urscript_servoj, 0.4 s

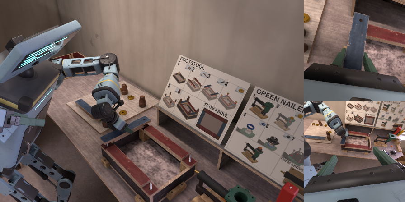R joints 57 78 40 134 -55 90 -3, 293 -303 464, 59 59 -56, 80 -53 28, 110. L joints 123 11 -107 104 -113 100 137, 508 80 128, 43 41 -80, 70 -72 1, 50. Torso joints 402. Base. Camera 713 -876 923, -7 84 -54, 100 8 -1
servoj([1.0021, 1.3630, 0.7040, 2.3421, -0.9567, 1.5700, -0.0493]) # right
rq_move(0) # right
servoj([2.1553, 0.2003, -1.8641, 1.8175, -1.9725, 1.7475, 2.3950]) # left
rq_move(140) # left
set_torso([0.402])
set_base([0.000, 0.000, 0.0000])

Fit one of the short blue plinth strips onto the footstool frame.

servoj([2.1060, 0.1886, -1.8987, 1.7984, -2.0225, 1.7200, 2.4149]) # left
rq_move(160) # left
